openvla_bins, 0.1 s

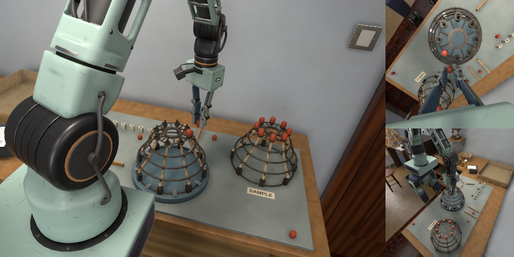R 22 -29 842, -7 81 58, -72 -44 53, 17. Base. Camera 686, 8 -82 -57

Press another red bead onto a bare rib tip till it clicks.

121 122 125 127 128 128 0 128 128 128
